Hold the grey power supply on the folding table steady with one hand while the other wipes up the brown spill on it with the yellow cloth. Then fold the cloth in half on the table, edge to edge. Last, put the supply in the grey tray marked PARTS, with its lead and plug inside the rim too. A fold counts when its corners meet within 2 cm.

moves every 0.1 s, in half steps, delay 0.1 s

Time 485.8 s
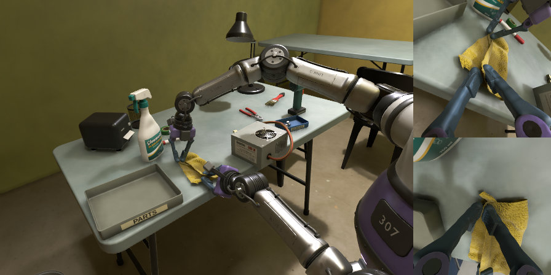C529 R466634454481597485592523533002e553555468 L490632425444537574534429562001e564622317

hold
hold
hold
hold
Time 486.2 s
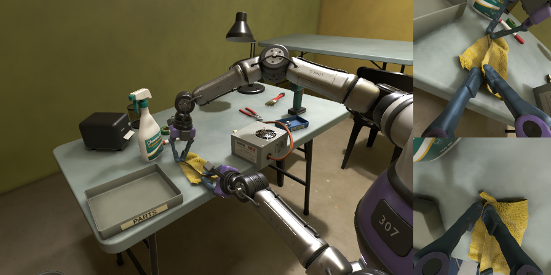C529 R466634454481597485592523533002e553555468 L490632425444537574534429562001e564622317

hold
hold
hold
hold
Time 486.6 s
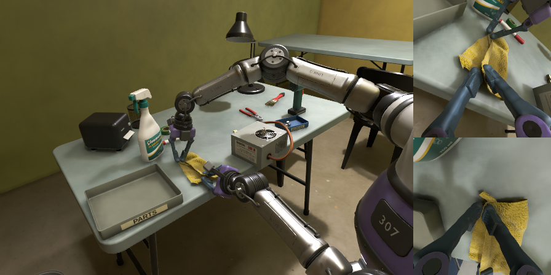C529 R466634454481597485592523533002e553555468 L490632425444537574534429562001e564622317

hold
hold
hold
hold
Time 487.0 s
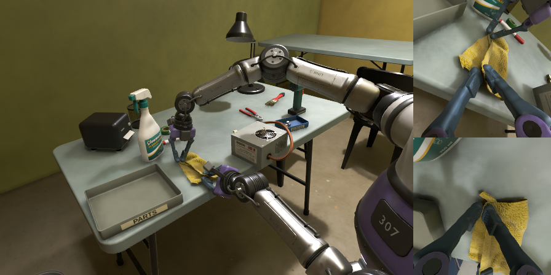C529 R466634454481597485592523533002e553555468 L490632425444537574534429562001e564622317

hold
hold
hold
hold
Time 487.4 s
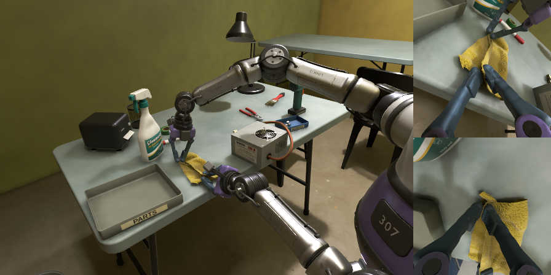C529 R466634454481597485592523533002e553555468 L490632425444537574534429562001e564622317

hold
hold
hold
hold
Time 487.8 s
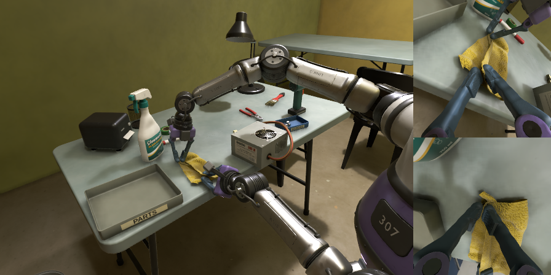C529 R466634454481597485592523533002e553555468 L490632425444537574534429562001e564622317

L496498500503498494500
L492496501509494487500
L486496501512490481500
L482496502514488477500
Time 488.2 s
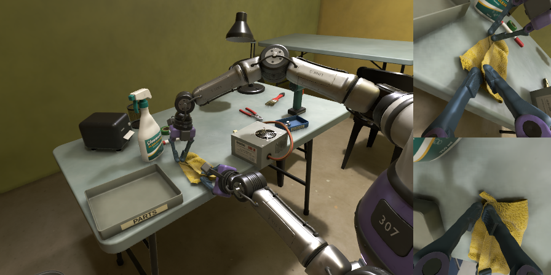C529 R466634454481597485592523533002e553555468 L489631425444538574527424559001e565621318

L480498502514488477500e493482511
L482502502514490478500e486476505
L486508501510492483500e490482503
L490510501507494489500e494490503
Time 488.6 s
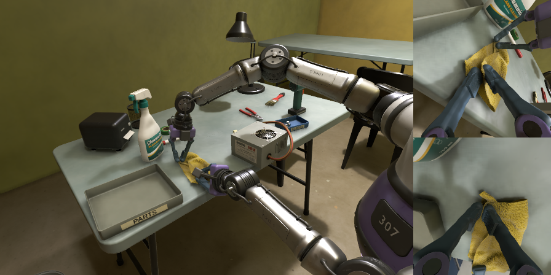C529 R466634454481597486592523533002e553555468 L485631425445540573510416553001e563618321

R496496500498498502500 L496508500503496494500
R490490501497496506500
R486494501495496509500e500498500
R484502502495496509500e495496492
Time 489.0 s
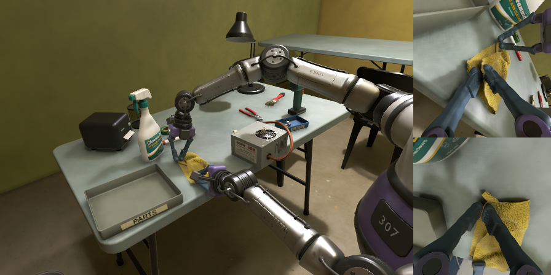C529 R465633454478596483590526534002e553555469 L484632425445540573504414551001e563617321

R488502499
hold
hold
hold
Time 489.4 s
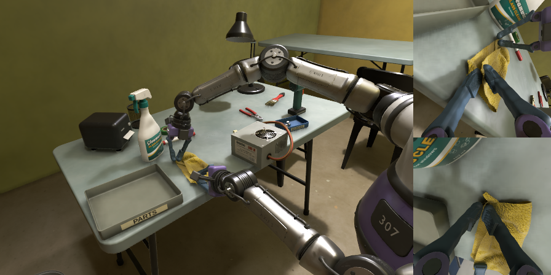C529 R463633454476595481589529535002e552555467 L484632425445540573504414551001e563616321

hold
hold
hold
hold
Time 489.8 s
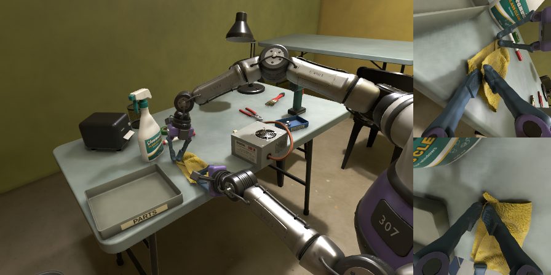C529 R463633454476595481589529535002e552555467 L484632425445540573504414551001e563616321

hold
hold
hold
hold
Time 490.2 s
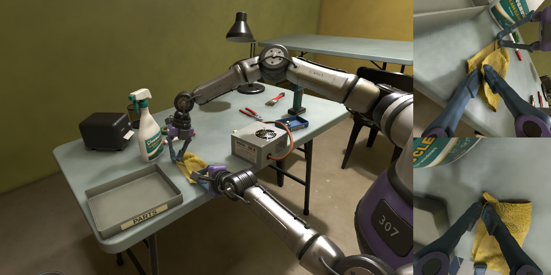C529 R463633454476595481589529535002e552555467 L484632425445540573504414551001e563616321

hold
hold
hold
hold
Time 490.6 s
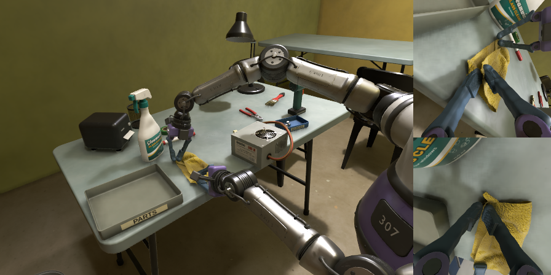C529 R463633454476595481589529535002e552555467 L484632425445540573504414551001e563616321

hold
hold
hold
hold
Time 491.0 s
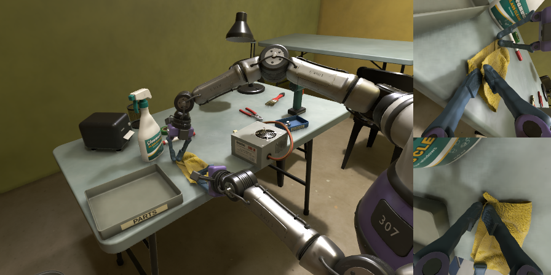C529 R463633454476595481589529535002e552555467 L484632425445540573504414551001e563616321

hold
hold
hold
hold
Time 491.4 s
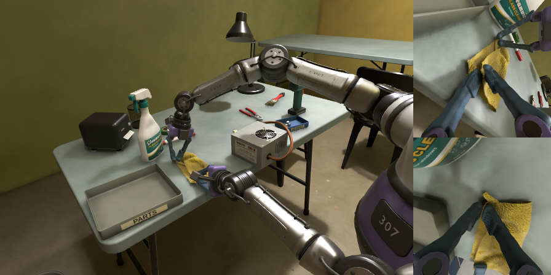C529 R463633454476595481589529535002e552555467 L484632425445540573504414551001e563616321

hold
hold
hold
hold
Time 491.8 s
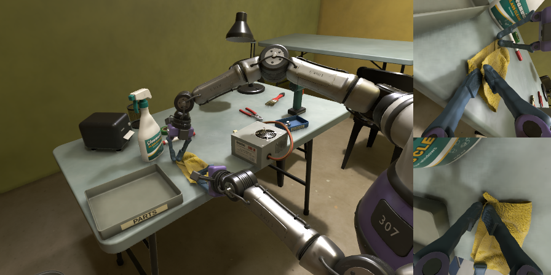C529 R463633454476595481589529535002e552555467 L484632425445540573504414551001e563616321

hold
hold
hold
hold
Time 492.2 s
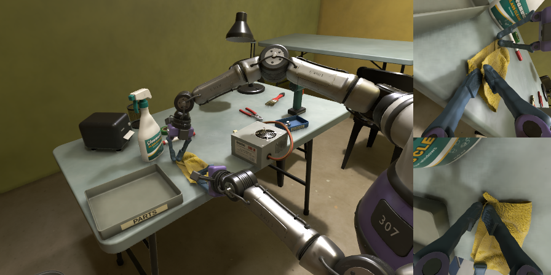C529 R463633454476595481589529535002e552555467 L484632425445540573504414551001e563616321

hold
hold
hold
hold
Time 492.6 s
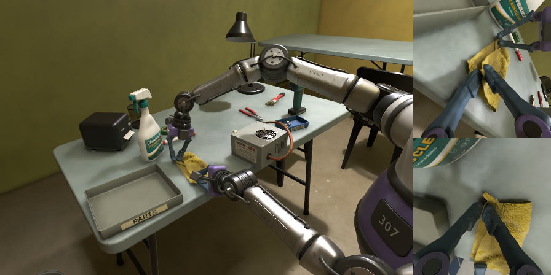C529 R463633454476595481589529535002e552555467 L484632425445540573504414551001e563616321

hold
hold
hold
hold
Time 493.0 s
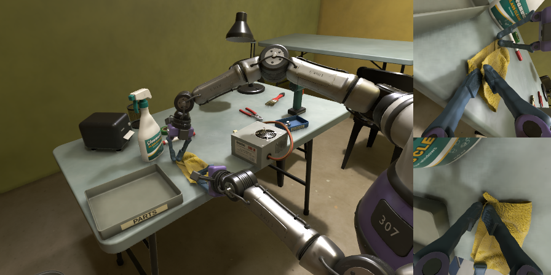C529 R463633454476595481589529535002e552555467 L484632425445540573504414551001e563616321

hold
hold
hold
hold
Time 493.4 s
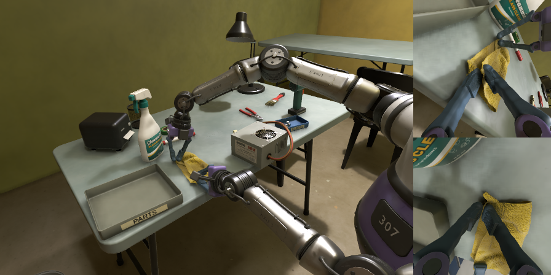C529 R463633454476595481589529535002e552555467 L484632425445540573504414551001e563616321

hold
hold
hold
hold
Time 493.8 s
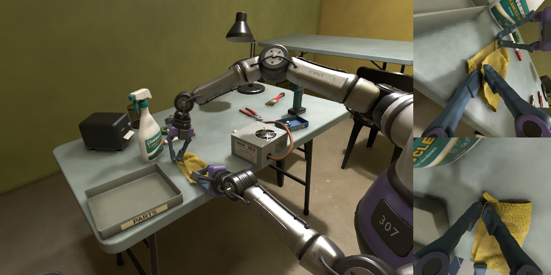C529 R463633454476595481589529535002e552555467 L484632425445540573504414551001e563616321

hold
hold
hold
hold
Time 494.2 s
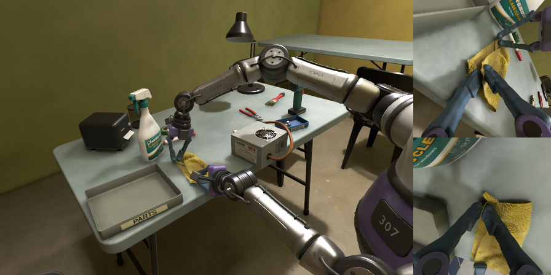C529 R463633454476595481589529535002e552555467 L484632425445540573504414551001e563616321

hold
hold
hold
hold
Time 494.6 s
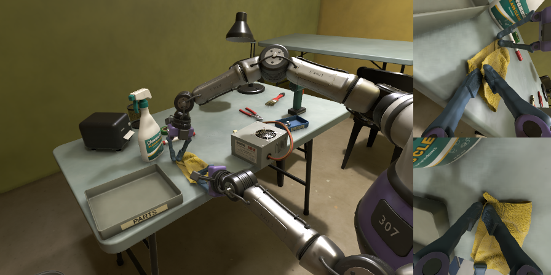C529 R463633454476595481589529535002e552555467 L484632425445540573504414551001e563616321

hold
hold
L498498498500500500512
L498496498
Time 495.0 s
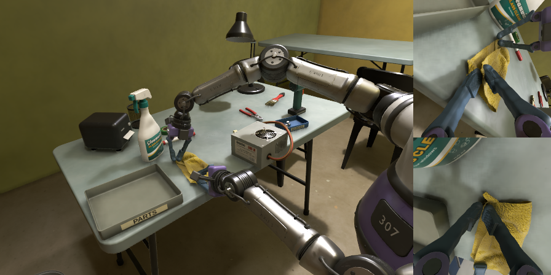C529 R463633454476595481589529535002e552555467 L484632425445540573504414551001e563616321

L498496498
L498502496
L498500496
L499496494
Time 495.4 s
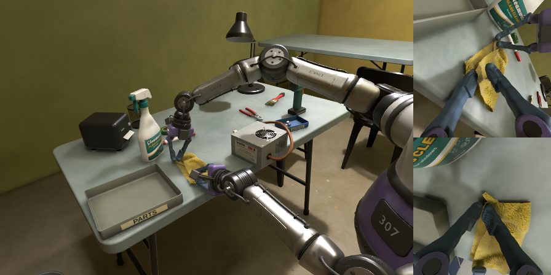C529 R463633454476595481589529535002e552555467 L484631425445540573504414551013e562616321

L501494490
L507494485
L514496475
L519496466
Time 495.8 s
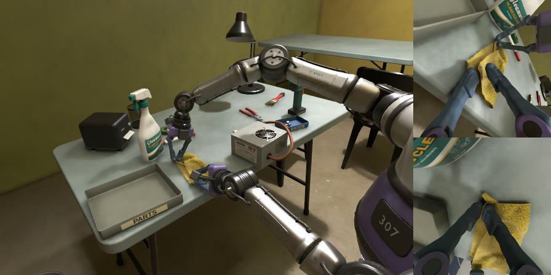C529 R463633454476595481589529535002e552555467 L484630423445540573504414551013e562617318

L523492466498502504500
L525488465495504509500
L530478463487508515500
L536468460482514520500
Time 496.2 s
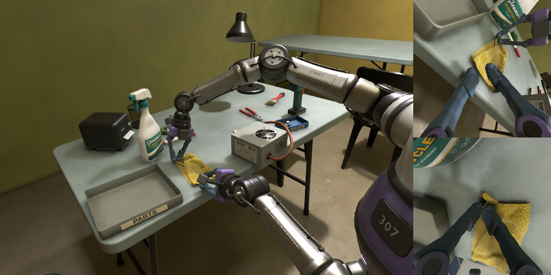C529 R463633454476595481589529535002e552555467 L490628414444540573509416553013e562622309

L533468465484514520500
L525476473488510517500
L515486486493506511500
hold
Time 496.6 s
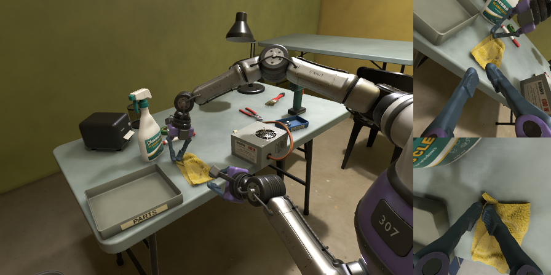C529 R463633454476595481589529535002e552555467 L497622407444540573525424561013e561622298

L500500500
hold
hold
hold
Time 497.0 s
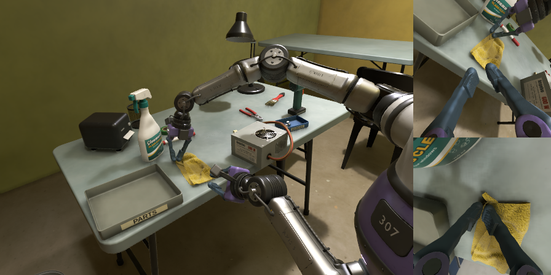C529 R463633454476595481589529535002e552555467 L497621407445540573526425561013e560621297

R500500500500500500512
hold
hold
hold
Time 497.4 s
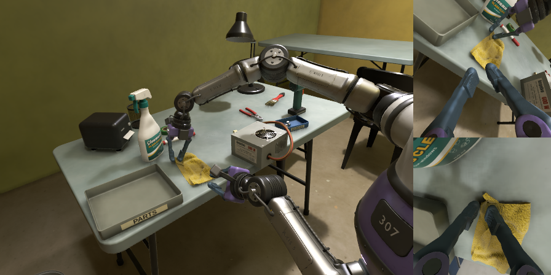C529 R463633454476595481589529535014e552555467 L497621407445540573526425561013e560621297

hold
R498500500498500502500
R496498500
R496498498498500502500
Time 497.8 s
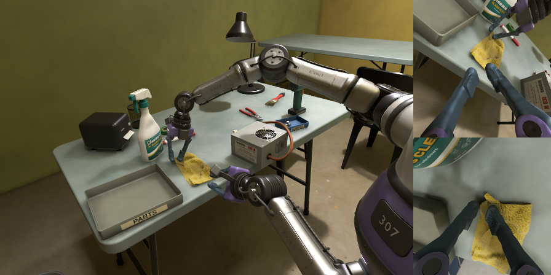C529 R463633454475595481589530535014e552555468 L497621407445540573526425561013e560621297

R496496498496500502500
R498492498496500504500
R498486498497500506500
R498480498495500507500
